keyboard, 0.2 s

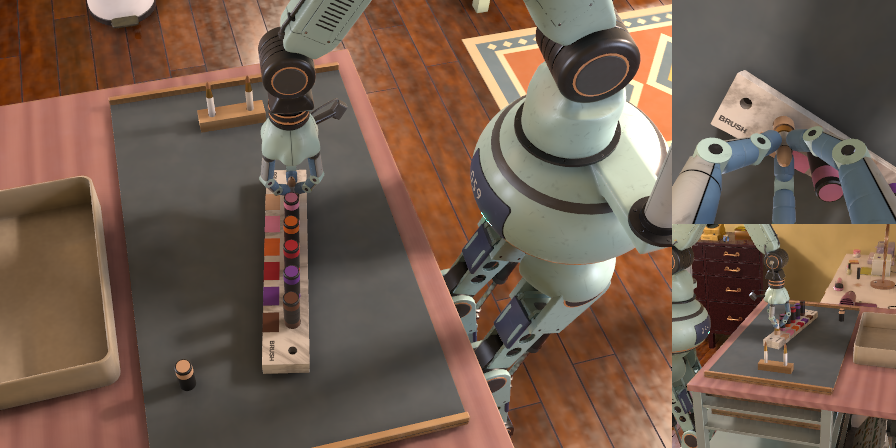R -54 991 843, 1 100 0, 10 0 -99, 8, tips 0 -11 145, 10 5 145, -12 7 145. Base. Camera 1073, 1 79 61, 100 -2 0

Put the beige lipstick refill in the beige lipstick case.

> f4 x8 thumb 0 -24 16 index 31 18 27 middle -31 18 26
